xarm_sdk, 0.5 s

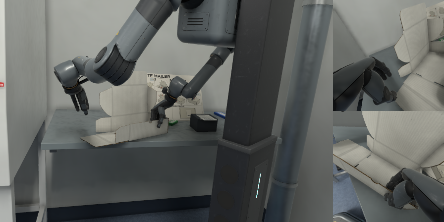R 403 -114 854, -25 25 -94, 97 0 -26, 0, tips 17 42 121, 24 57 124, 6 57 123, -13 56 121. L 548 198 941, -7 -32 -95, -87 49 -10, 41, tips 17 -18 124, 26 -76 125, 6 -76 124, -15 -76 121. Base. Camera -470 831 1224, 64 -74 -22, -74 -67 8
right.set_servo_cartesian([402.8, -114.4, 854.0, -164.6, -13.8, 86.3])
right.set_gripper_position(0)
right.move_thumb(17.3, 41.9, 120.9)
right.move_index(24.4, 56.9, 123.5)
right.move_middle(5.6, 57.0, 123.2)
right.move_ring(-13.4, 56.3, 121.2)
left.set_servo_cartesian([547.8, 197.6, 940.6, -173.9, -18.0, -121.1])
left.set_gripper_position(366)
left.move_thumb(16.9, -18.0, 123.5)
left.move_index(26.2, -75.7, 124.6)
left.move_middle(5.6, -76.1, 124.4)
left.move_ring(-15.2, -76.1, 121.0)
base.move(0.0, 0.0, 0.0)

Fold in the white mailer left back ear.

right.set_servo_cartesian([398.1, -132.0, 849.3, -164.1, -14.1, 89.2])
right.move_thumb(21.2, 64.1, 110.4)
right.move_index(23.5, 41.7, 116.9)
right.move_middle(5.6, 50.5, 120.4)
right.move_ring(-13.5, 52.8, 119.8)
left.set_servo_cartesian([530.2, 174.8, 902.4, -173.9, -18.0, -121.1])
left.set_gripper_position(415)
left.move_thumb(16.9, -14.8, 123.5)
left.move_index(26.2, -77.7, 124.6)
left.move_middle(5.6, -78.2, 124.4)
left.move_ring(-15.3, -78.7, 121.0)
